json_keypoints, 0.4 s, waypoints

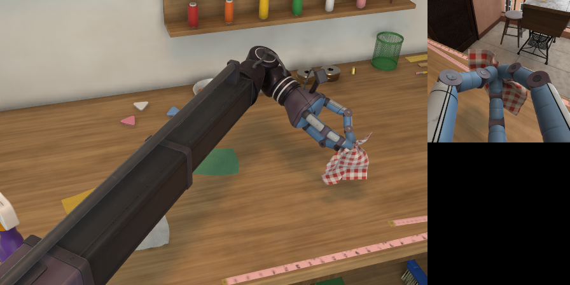R 899 -202 980, -25 -91 -32, -79 39 -48, 0, tips 0 -10 143, 8 1 145, -6 -2 144. Camera 84 -362 1580, 69 39 -60, 49 -87 0
{"arm": {"points": [929.5, -92.1, 1018.3, 907.0, -205.5, 984.6, 891.0, -197.7, 974.9], "thumb": [0.0, -10.0, 142.6], "index": [7.9, 1.4, 145.0], "middle": [-6.2, -1.5, 143.9]}}

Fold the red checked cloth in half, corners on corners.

{"arm": {"points": [929.8, -91.3, 1019.7, 919.5, -211.3, 995.6, 878.5, -191.6, 970.9], "thumb": [0.0, 11.4, 127.8], "index": [-26.5, -15.0, 112.9], "middle": [27.1, -15.9, 112.5]}}
